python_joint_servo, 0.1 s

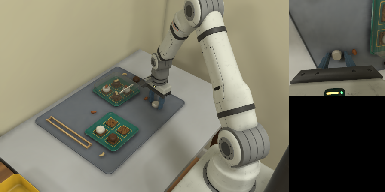R joints 27 44 110 1 27 71, 509 -227 821, 0 1 -100, 99 -14 0, 46. Torso joints 526. Base. Camera -72 684 1774, 44 -62 -65, -78 -63 7
arm.servo_j([0.469, 0.766, 1.912, 0.009, 0.468, 1.236])
arm.gripper.move(0.046)
torso.move(0.526)
base.move(0.000, 0.000, 0.000)

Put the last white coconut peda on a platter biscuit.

arm.servo_j([0.469, 0.767, 1.911, 0.009, 0.469, 1.236])
arm.gripper.move(0.030)
